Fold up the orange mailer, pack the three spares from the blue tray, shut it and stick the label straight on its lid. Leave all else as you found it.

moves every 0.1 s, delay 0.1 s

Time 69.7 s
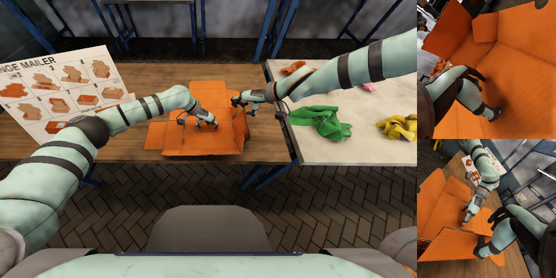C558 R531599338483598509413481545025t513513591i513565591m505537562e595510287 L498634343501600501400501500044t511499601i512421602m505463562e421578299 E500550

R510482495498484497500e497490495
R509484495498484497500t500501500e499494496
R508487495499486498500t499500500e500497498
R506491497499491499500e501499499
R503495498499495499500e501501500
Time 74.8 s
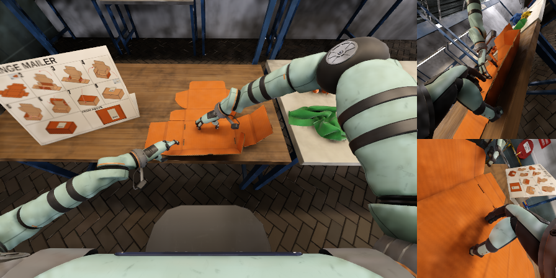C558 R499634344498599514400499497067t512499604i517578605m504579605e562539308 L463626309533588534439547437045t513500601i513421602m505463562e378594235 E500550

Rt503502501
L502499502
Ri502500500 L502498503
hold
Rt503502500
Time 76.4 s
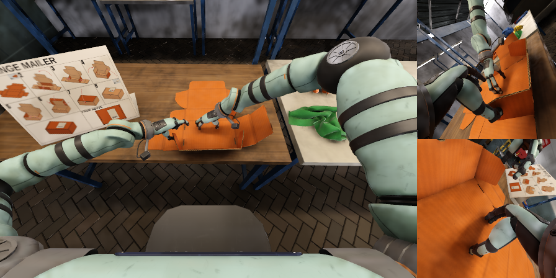C558 R499633344498599514400498497067t513500604i518579605m504579605e562539307 L474614326539588526427547451046t511501601i513421602m505463562e378579262 E500550

L541501492500512500500t500498499
L536506483500512500500
L528509479500510500500
Rt503503501i501499500 L519510479499508500500
L512510480499507500500t502499500i500501499
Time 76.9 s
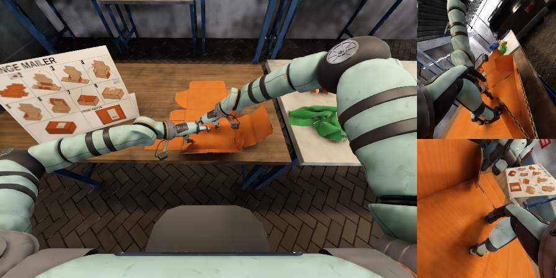C558 R499633344498599514400499497067t513500604i518579605m504579605e562539307 L492617319544588518418547468044t510499600i513421602m505463562e387581276 E500550

L498497494t502495495i500507492
Rt503504501 L483478513500501501500t502488490i500512489
L473469516498497505500t502489492i501510493
L470470509496491509500t501493499i501505500m500500499
L469480511495490510500t501487497i502514494m500500497
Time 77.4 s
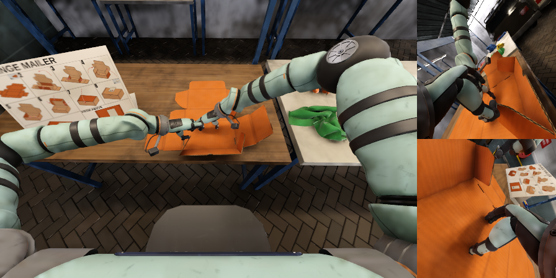C558 R499633344499599514400499498066t513500605i518579605m504579605e562539307 L485610320540591515415542468027t513488592i513433593m505463562e384569278 E500550

L469491523496492510500t500499498i500501498m500501500
L470501534496494509500m500500501
L472506540496496508500
Rt503504500i501499501 L473509543496497508500
L473510544496498507500
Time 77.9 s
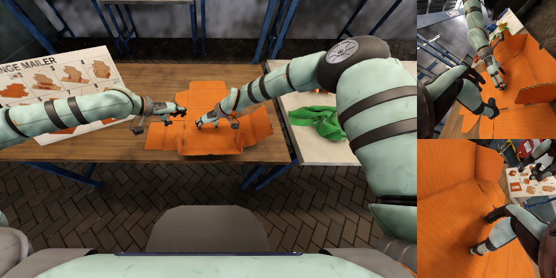C558 R499633344499599514400499497066t512500605i518579605m504579605e562539307 L468609336522597512414525455024t513486591i513435591m505463562e381558278 E500550

L475513543497497507500
L477517543497497507500
L481523541497497506500
L487531538498496505500
L493537527499497504500
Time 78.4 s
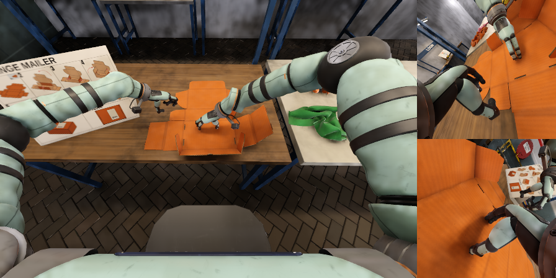C558 R499633343498599514400498497066t512500604i518579606m504579605e562539307 L455619359511599505414512450025t513486591i513435591m505463562e389563286 E500550

Ri501499500 L497540514500498503500
L499532506
Rt504504501 L500519502
Ri501498500 L501509501
hold
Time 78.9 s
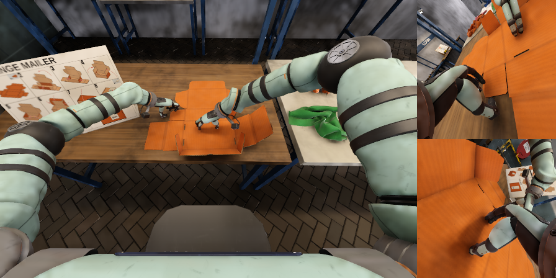C558 R499633343498599514400499497067t512500604i518579606m504579605e562539307 L453635365508600505415509448025t513486591i513435591m505463562e398573290 E500550

hold
hold
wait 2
Rt504505501 L501500499
hold
hold
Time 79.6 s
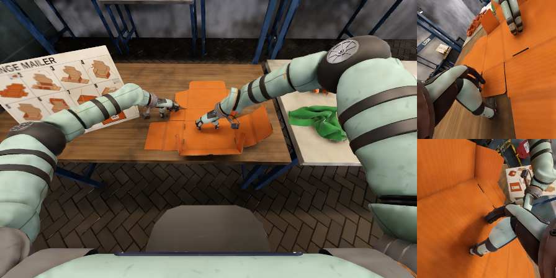C558 R499633343499599514400499497067t513500605i518579605m504579605e562539307 L453635365508600505415510448025t513486591i513435591m505463562e399574290 E500550

L502503500
L505507499
L507505499
L507501500
L506500500500500499500
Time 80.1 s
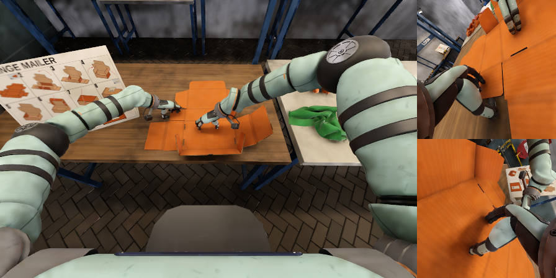C558 R499633343499599514400499497066t513500605i518579605m504579605e562539307 L455637365508600505415509447025t513486590i513435591m505463562e400575290 E500550

L504500500502500496500t501501500
L503499499504500492500
Rt504505500 L503498499506500489500
L503498499508500488500
L503497499508500487500t504499500
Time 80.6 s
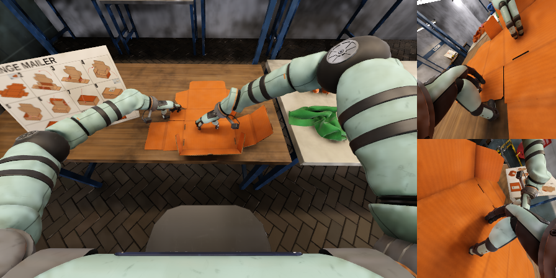C558 R499633344499599514400499497067t513499604i518579605m504579605e562539307 L456636365520597512417523449027t512488590i513435591m505463562e398579287 E500550

Rt504506501 L502497499508500486500t504498500
L502496499508500486500
L503495499508500487500
L503494499507500488500t504497499
Rt504507501 L504492499507499488500
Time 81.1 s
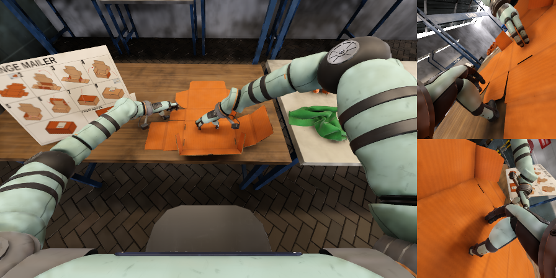C558 R499633344498599514400499497067t513499604i518578605m504579605e563539307 L456633365541587525425548454027t512489591i513435591m505463562e398590279 E500550

L505490499507499489500t505496499
L507488499505500491500t505496499
Rt504508501 L509486499504500493500t505496499
L511485500503500495500t505496499
Rt504509501 L512486500e499496502
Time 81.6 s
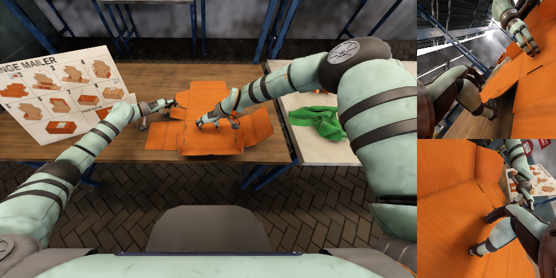C558 R500633344498599514400499497067t513498604i518578605m504579605e563539307 L457627365554577534434563460025t512486590i513435591m505463562e399596274 E500550

Ri502500501 L511492500t505498500e499496503
Le502500501
Rt503509501 Lt505500501
Rt503509501 Lt505501501
L505502500
Rt503510501i501500500 L506501500t505502502
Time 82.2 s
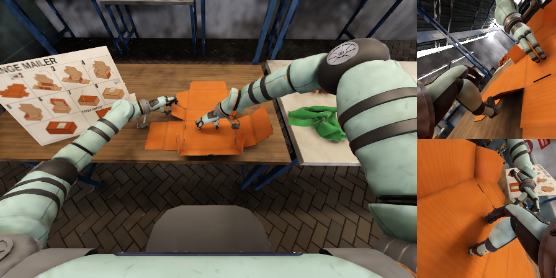C558 R499634344498599514400498497067t513499604i518578606m504579605e563539308 L459623365555577534435564460022t513484589i513435591m505463562e397594275 E500550

L511496500499500501500t504503502
L516492500498500503500
Rt502510501i501501500 L520491501497499504500t504503502
Rt502511501 L523492501496500505500t504504502
L524496501495500507500
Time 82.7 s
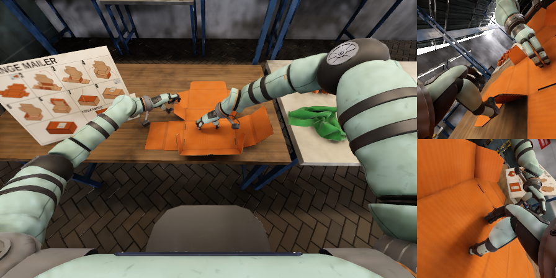C558 R500634344498599514400498497067t513499604i518578606m504579605e563539308 L463620366551580532432560458023t514485590i513435591m505463562e396590278 E500550

Ri501501499 L524500501495500508500
L523504501495500508500t503506503
L524507501494500509500t502508503
Ri502500500 L525504502494500509500t500506501
L525504502494500510500t499502500
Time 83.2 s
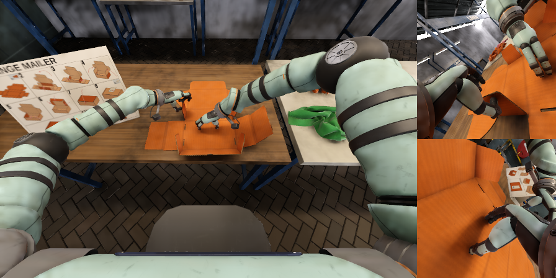C558 R499634344499599514400499498067t513500605i518579605m504579605e562539307 L474619366538589523424545453027t517488592i513435591m505463562e398578288 E500550

L527510502493499511500t498500499e525476525
Ri501499501 L527517502493499513500t498499499
L524524502493500513500t498498499
L518523501493500512500t499498499
L499500500496500507500t500498499
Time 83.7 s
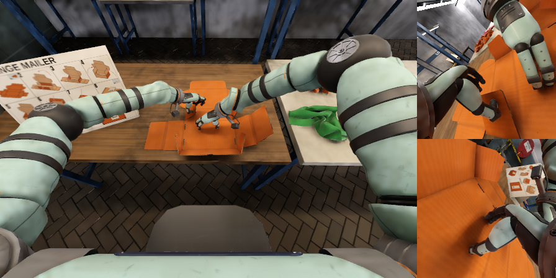C558 R499633343499599514400499498066t513500605i518579605m504579605e562538307 L487628366519598511417522449028t514490591i513435591m505463562e412568299 E500550

L479474499499500503500
L469464498t501498500
Ri501498501 L466465497t500499500
Rt501510501 L461476493499503499500e470488486
L456488488499507499500t499500500
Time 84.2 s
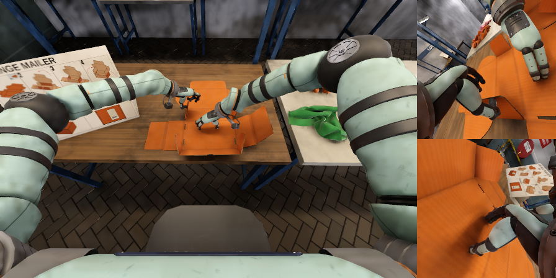C558 R499633343499599514400499498066t513500605i518579605m504579605e562538307 L478618365511599508416514448026t514487590i513435591m505463562e406559298 E500550

Ri501498500 L454495485500508500500t499500500
L454499483500508500500
Rt501507500i501500500 L456503481499508500500
Rt500508501i500497501m500498500 L457507478499506501500
Rt500512501i500494501m500496500 L460511474498504501500
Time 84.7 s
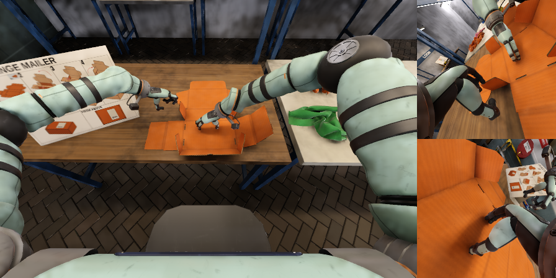C558 R499633343499599514400499498066t513500605i518579605m504579605e562538307 L456615358512599507410514458025t513487590i513435591m505463562e389560286 E500550

L464514471498503502500
Rt501511501 L467518471499502502500e481499476
Ri501496501 L471523472499501502500
Rt501510501 L481529481
Rt501509500i501497500m500501500 L491532491499500501500
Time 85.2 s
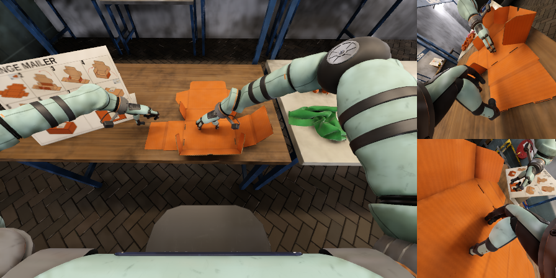C558 R499633344498599514400498497065t512499605i517578606m504575605e563539307 L434624342509599504408510463025t513487590i513435591m505463562e377560272 E500550

Rt501510500 L497525496
Rt501511501i501496500 L499514498
Rt501509501 L500505500
Rt501507501i500497500m500501500
Rt501506501i501498500
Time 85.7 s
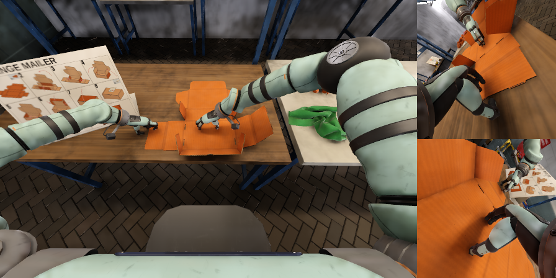C558 R499634344498599514400499498065t512499604i517578605m504576605e562539307 L432635339509600504408509463025t513487590i513435591m505463562e378566271 E500550

Rt501505500i501499500m500501500
Rt501504501m500501500 L501500500
Ri501500501 L504503501
Rt500503501m500501500 L507507503500501500500
Ri501501500m500501500 L508505503
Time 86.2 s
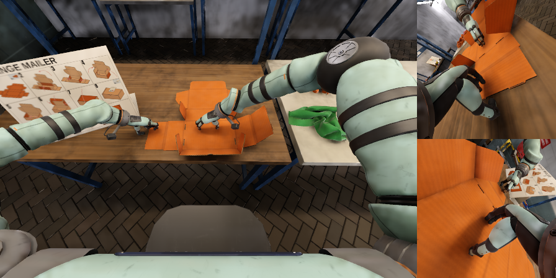C558 R499634344498599514400499497066t512499604i517578605m504577605e562539307 L432636339509600504408509463025t513487590i513435591m505463562e378566271 E500550

Rt501505500i501499500 L507501501
Rt501510500i501496500m500498500 L505500500500500499500
Rt501514501i500493501m500497500 L504500500501500496500
Rt501512501i500495501m500498500 L503499500503500492500
Rt501509501i501496501 L502498500504500488500
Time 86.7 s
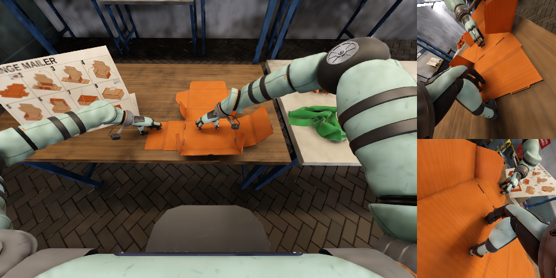C558 R499634344498599514400498498066t512499604i517578605m504576605e562539307 L435637340511599504408512464026t513487590i513435591m505463562e379569272 E500550

Rt501507501i501498500m500501500 L502498500505500486500t501499500
Rt501505501m500502500 L502497500506500485500
Ri501499500 L501497500506500485500t502498500
Rt501505501 L502497500505500486500e505529485
Rt501504500i501501500m500501500 L502495500505500486500t502497499
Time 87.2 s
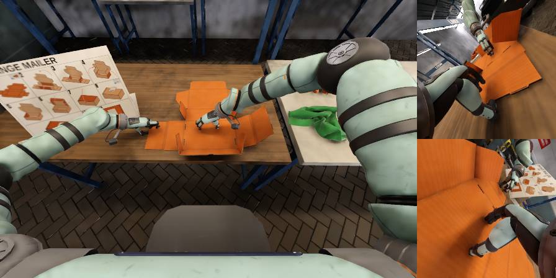C558 R499634344498599514400498497066t512498604i517577605m504577605e563539308 L436635340534593513413537466027t513488591i513435591m505463562e379578265 E500550

L502494499506500486500e508528486
L503492499505500487500t502496499e509527487
L504489500505500488500t502496499e510524489
Rt501504501 L506485500505499487500t502495499e511521491
L508483500505500487500t502495499e512521492
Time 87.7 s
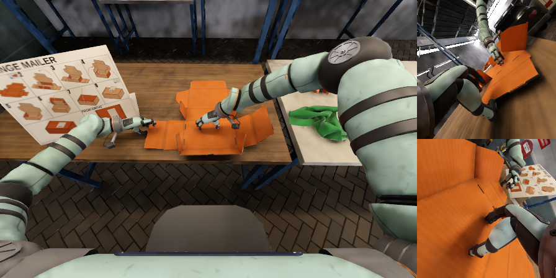C558 R500633343498599514400498497067t512498604i517577605m504578605e564539307 L436630340555581521424558471027t513489591i513435591m505463562e382590258 E500550

L510483500505500486500e515523493
Rt501503501 L508483500506500485500t500500501e517523493
L507483499506500484500t499502501e519522494
L509484499506500484500e521522496
L512486499505500485500e522522497
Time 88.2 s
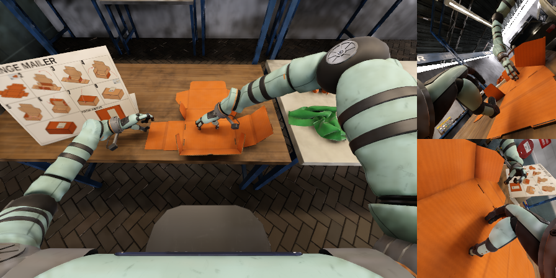C558 R499634344499599514400499498067t512499604i517578605m504578605e562539307 L439622340572564528440577477023t514485590i513435591m505463562e389602254 E500550

Rt501504500 L514490500504500488500t500501500e523520498
Rt501505501i501499501 L514498501502500496500e518514500
L514505501499500505500e511507500
Ri501500501 L518499501495500512500e502501501
Rt501506500i501499500 L522488502493500516500
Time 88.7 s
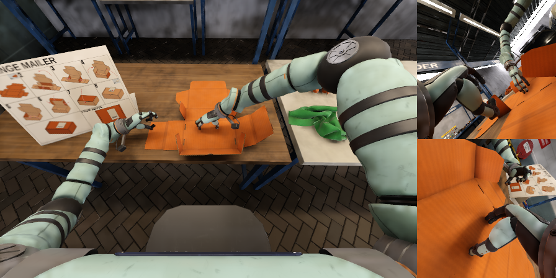C558 R499633344498599514400499497067t512499605i517578605m504578605e562539307 L446618340581550531453586482025t513486591i513435591m505463562e399610253 E500550

Rt501510500i501496500m500498500 L524482502494499517500
Rt501516500i500492500m500496499 L525480502494499517500
Rm500496500 L526482502493500517500
Rt501512501i501494501m500499500 L528484502493501517500
Rt501509501i501495501m500502500 L529486502493500517500
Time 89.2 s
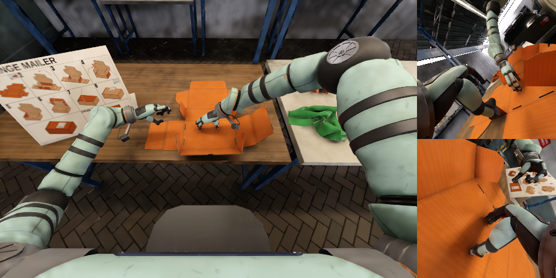C558 R499633344498599514400499497065t512499604i517578605m504574605e562539308 L459611340560576524429565472025t514486591i513435591m505463562e391602259 E500550

Rt501507501i501497501 L528489502493500517500
Rt501506501m500502500 L527492501493500517500
Rt501505501i501498500m500502500 L527495501493500517500
Rt501504501i501499500 L527498502494500517500
L521499502494500516500
